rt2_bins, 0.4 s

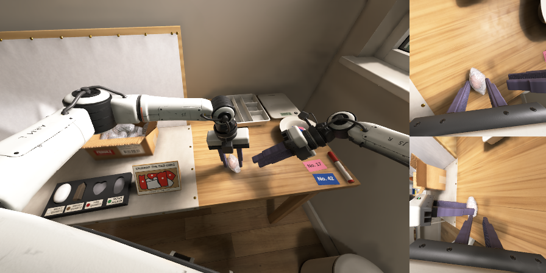R 491 -92 57, -19 69 -70, 18 -68 -71, 30. L 480 -3 26, 3 -25 -97, 12 -96 25, 46. Base. Head 15 48. Camera 146 21 530, 65 17 -74, 26 -97 0

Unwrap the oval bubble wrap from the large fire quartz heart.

0 127 129 128 128 128 128 196 128 141 129 128 128 128 170 128 128 128 128 128
